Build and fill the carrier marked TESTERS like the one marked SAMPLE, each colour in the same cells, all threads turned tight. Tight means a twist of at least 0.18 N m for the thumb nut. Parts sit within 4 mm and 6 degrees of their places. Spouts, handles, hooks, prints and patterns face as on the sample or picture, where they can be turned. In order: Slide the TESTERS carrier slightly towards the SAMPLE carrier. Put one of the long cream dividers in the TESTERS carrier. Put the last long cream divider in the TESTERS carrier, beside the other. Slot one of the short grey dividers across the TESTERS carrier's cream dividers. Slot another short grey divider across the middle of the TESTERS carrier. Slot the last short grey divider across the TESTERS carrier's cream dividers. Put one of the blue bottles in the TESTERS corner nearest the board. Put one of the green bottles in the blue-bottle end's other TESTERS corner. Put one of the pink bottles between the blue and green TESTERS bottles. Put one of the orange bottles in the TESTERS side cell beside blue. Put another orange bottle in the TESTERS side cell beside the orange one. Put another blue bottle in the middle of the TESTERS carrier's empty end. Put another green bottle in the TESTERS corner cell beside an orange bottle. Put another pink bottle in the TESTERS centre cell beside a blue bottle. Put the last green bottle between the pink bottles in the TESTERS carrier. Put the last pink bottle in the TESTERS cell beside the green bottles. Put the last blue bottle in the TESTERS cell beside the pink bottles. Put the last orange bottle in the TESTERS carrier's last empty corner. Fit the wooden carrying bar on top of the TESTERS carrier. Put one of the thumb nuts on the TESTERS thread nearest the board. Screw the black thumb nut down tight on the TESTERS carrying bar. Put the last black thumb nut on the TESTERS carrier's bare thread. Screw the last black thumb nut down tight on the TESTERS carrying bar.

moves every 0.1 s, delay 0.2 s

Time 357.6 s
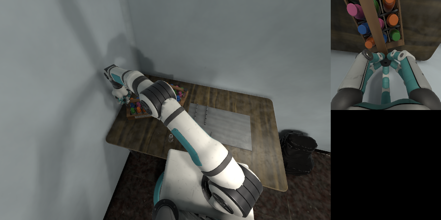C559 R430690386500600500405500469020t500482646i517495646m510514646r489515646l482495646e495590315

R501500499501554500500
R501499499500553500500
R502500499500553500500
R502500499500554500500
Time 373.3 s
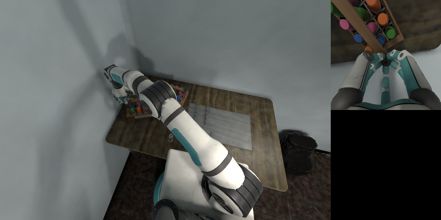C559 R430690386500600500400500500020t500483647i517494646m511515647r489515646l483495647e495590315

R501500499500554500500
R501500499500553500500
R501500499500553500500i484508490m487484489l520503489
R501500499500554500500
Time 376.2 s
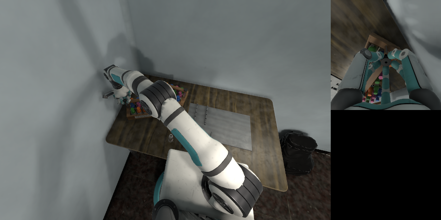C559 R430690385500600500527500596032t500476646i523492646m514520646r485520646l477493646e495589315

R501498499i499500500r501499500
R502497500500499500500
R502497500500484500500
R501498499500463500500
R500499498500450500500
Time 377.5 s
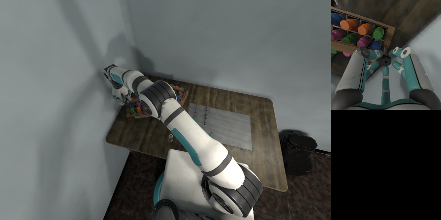C559 R430689386500600500405500530035t500474646i524492646m515521646r485520646l475492646e495590315

R501499499500446500500
R501499498500447500500
R501499498500447500500
R501499498500447500500
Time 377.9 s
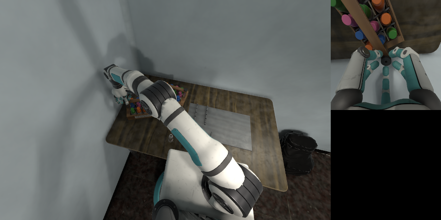C559 R430689386500600500411500453035t500474646i524492646m515521646r485520646l475492646e495590315

R501499499500446501500
R501498499500446501500
R501498499500447500500
R501498498501447500500
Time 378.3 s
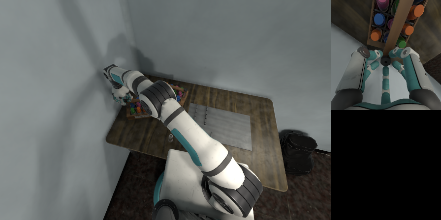C559 R430689386500600500461500408035t500474646i524492646m515521646r485520646l475492646e495590315

R501499498501447500500
R501499499500462500500
R501498499500483500500
hold
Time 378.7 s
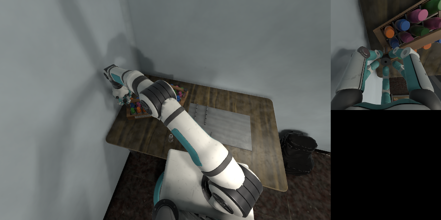C559 R430689386500600500545500411035t500474646i524492646m515521646r485520646l475492646e495590315

hold
R501499499
Rt500503500i497501500m498497500r502497500l503501500
Rt500504500i496502500m498496500l504502500
Rt500504500m498496500r503497500l504502500
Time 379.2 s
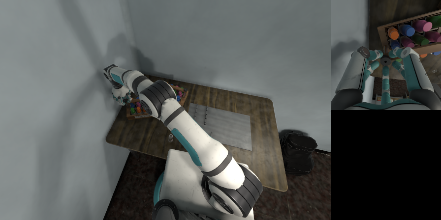C559 R430689386500600500551500414035t500474646i524492646m515521646r485520646l475492646e495589315

Rt500504500i496502500m497496500r503497500l504502500
Rt500504500i496501500m497496500r503497500l505501500
Rt500504500i496501500m497496500r503496500l505501500
Rt500502500i496501500m497496500r499500500l503501500
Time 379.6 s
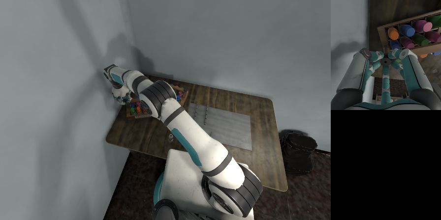C559 R430689386500600500551500414026t500479646i520494646m512516647r488517647l480494647e495590315

Rt500503498i495501497m497496497r503495497l505502497
Rt500508495i489504493m493490493r508489493l512504493
Rt500510494i486505491m491488491r510487491l515505491
Rt500508496i489504494m493490493r508489493l513504493
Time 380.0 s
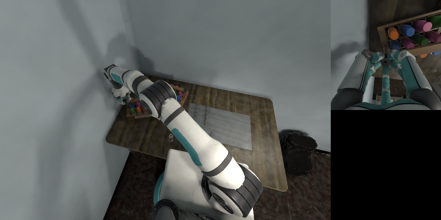C559 R430689386500600500551500414022t500481646i518494646m510514646r488516646l481494647e495590315

R501499499500501500500
R501499499500516500500
R501499499500536500500
R501500499500548500500
R501500499500552500500t500508496i488505494m491490493r508488493l514503493
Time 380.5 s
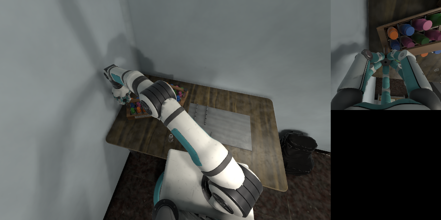C559 R430689386500600500543500410021t500482646i517494646m511514646r489516646l482495646e495590315

R501499499501553500500t500509495i486505492m490488491r509487491l516503491
R501499499501553500500t500511494i484506491m489487490r510485490l517503490
R501499499500553500500
R501499499500553500500
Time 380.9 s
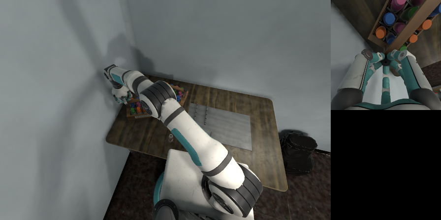C559 R430690386500600500462500408021t500482646i517494646m511514646r489516646l482495646e495590315

R501499499500553500500
R501499499500552500500
R501499499500552500500
R501499499500552500500
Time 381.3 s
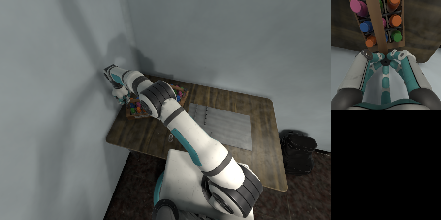C559 R430690386500600500408500461020t500482645i517494646m511514646r489515646l482495646e495590315

R502500499500543500500
R502500499500530500500t500510495i485508491m488488491r509487491l516502491
R502501499501522500500i486508491m488489491l516501492
R501501499501519500500i484509490m486488490r508485491l517500491
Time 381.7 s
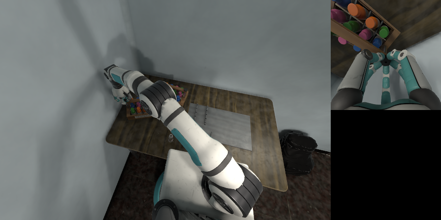C559 R430690386500600500404500527020t500482645i517493646m512513646r490516646l482496646e495590315

R501500499500519500500
R502500499500519500500m486489490
R502500499500515500500t500511494
R502500498500510500500
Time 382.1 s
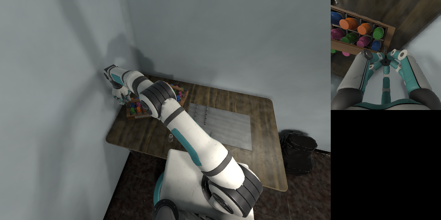C559 R430690386500600500415500553020t500482646i518494646m512513646r491515645l482496646e495590315

R502500498500507500500i484509490m485490490r506485491l518498491
R501500498500507500500
R501500499500507500500
R502500499500506500500
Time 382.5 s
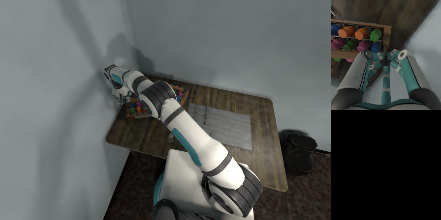C559 R430690386500600500424500565020t500482645i518494646m512513646r491516645l482496646e495590315

R502500498500506500500
R502500498500507500500i484510490m484491490r505485492l518497491
R501500498500507500500
R501500498500506500500m483491490l519496491
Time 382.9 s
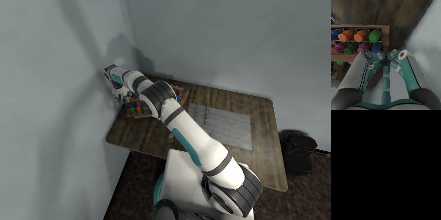C559 R430690386500600500429500571020t500482645i518494646m512513646r491516645l482496646e495590315

R501498499500498500500
hold
hold
hold
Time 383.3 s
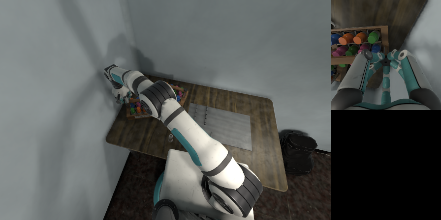C559 R430690386500600499432500573020t500482646i518494646m511513646r490515645l482495646e495590315

hold
Rt500507497i490506495m491493495r503491496l511500495
Rt500501499i498501499m498499499r501498499l502500499
Rt500499500i501500500m500501500r500501500l499500500
Rr499500500
Rt500499500m499501500r499500500l499499500
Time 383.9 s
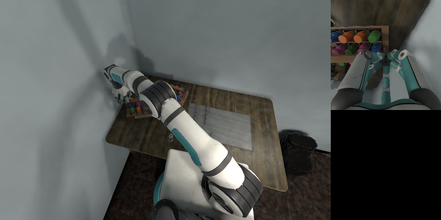C559 R430690386500600499431500573023t500480646i519493646m513514646r490516646l481496646e495590315

R501499498i501500499m500501499r499500499
Rt500496499i503500499m501503499r497503499l497498499
Ri504499499m501504499
Rt500498500i503499500m501503500r498502500l498498500
Rt500499501m501503501r499502501l497499501
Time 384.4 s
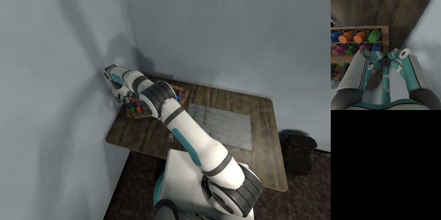C559 R430690386500600500432500573029t500477645i522493645m514516645r488518645l479494646e495590315

Rt500499501i501500501r499501501l498499501
R501499499i501500501m501502501r498501501
hold
Rt500499500l499499500
Rm500501500
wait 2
R501494498
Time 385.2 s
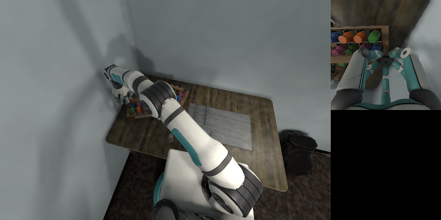C559 R430690386500600500432500573034t500475646i524492646m515520646r485520646l476492646e495590315

R501482498
R501468499
R501456499501500500500
R501451498
R501451498
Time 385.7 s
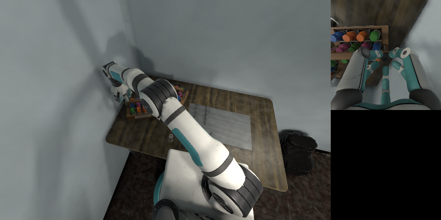C559 R430681386500600500432500573035t500475646i524492646m515520646r485520646l476492646e496584314

R501461498
R501479499
hold
hold
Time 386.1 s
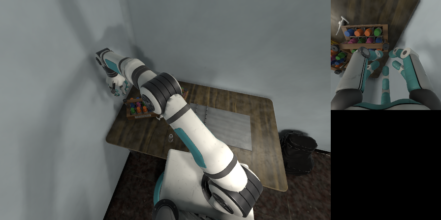C559 R430663386500600501432499573035t500475646i524492646m515520646r485520646l476492646e498577312

hold
hold
hold
hold
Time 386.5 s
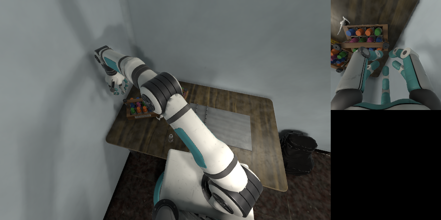C559 R430663386500600500432500573035t500475646i524492646m515520646r485520646l476492646e498578312

hold
hold
hold
hold
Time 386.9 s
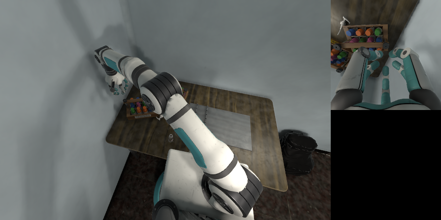C559 R430663386500600500432500573035t500475646i524492646m515520646r485520646l476492646e498578312

hold
hold
hold
hold
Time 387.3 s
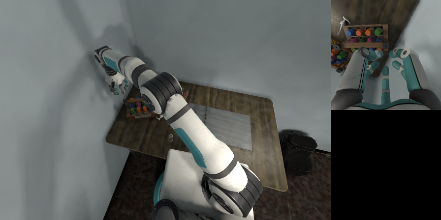C559 R430663386500600500432500573035t500475646i524492646m515520646r485520646l476492646e498578312

done
